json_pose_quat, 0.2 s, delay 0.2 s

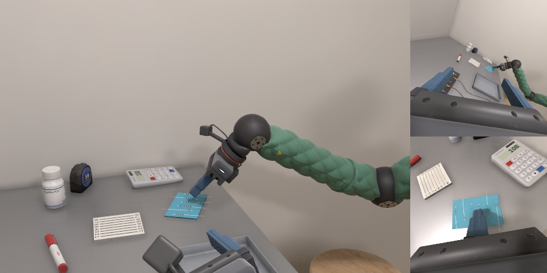R 874 -108 38, 63 18 -76, 27 -96 0, 0. L 670 433 218, 69 -71 -17, -65 -70 28, 110. Camera 468 820 516, 36 -88 -31, -93 -38 0
{"right": {"position": [0.874, -0.108, 0.038], "rotation": [0.048, -0.929, -0.130, -0.344], "gripper": 0.000}, "left": {"position": [0.670, 0.433, 0.218], "rotation": [0.333, 0.740, -0.193, 0.552], "gripper": 0.110}}

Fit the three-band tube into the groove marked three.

{"right": {"position": [0.875, -0.111, 0.025], "rotation": [0.053, -0.926, -0.148, -0.343], "gripper": 0.009}, "left": {"rotation": [0.332, 0.740, -0.193, 0.552]}}
